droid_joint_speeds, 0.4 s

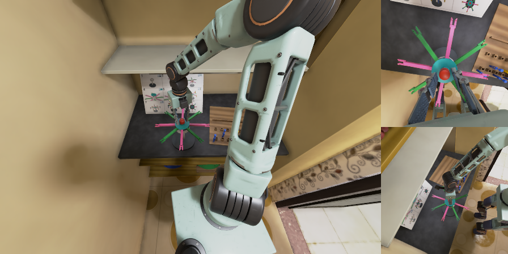R joints 30 27 46 116 -26 48 -161, 450 63 218, 0 0 -100, 22 -98 0, 42. Torso joints 424. Camera -8 118 752, 59 -13 -80, -22 -98 0

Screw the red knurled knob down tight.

[0.01, 0.01, 0.01, 0.00, -0.01, 0.00, -0.07, 0.69, 0.000]
